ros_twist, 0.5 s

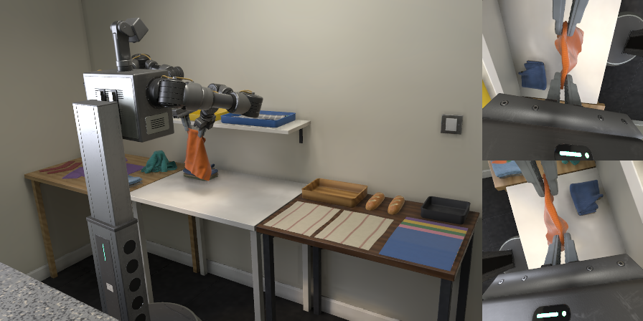R 490 30 1139, 19 55 -81, 98 -3 21, 9. L 483 117 1166, 16 -10 -98, -98 14 -17, 9. Base. Camera -1066 -1552 1645, 73 62 -29, 63 -77 -6

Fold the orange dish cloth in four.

right_twist: {linear: {x: -0.011, y: -0.018, z: 0.009}, angular: {x: 0.18, y: 0.23, z: -0.01}}
right_gripper: {position: 0.007}
left_twist: {linear: {x: -0.011, y: -0.021, z: 0.024}, angular: {x: 0.10, y: 0.26, z: -0.21}}
left_gripper: {position: 0.005}
cmd_vel: {linear: {x: 0.000, y: 0.000}, angular: {z: 0.000}}
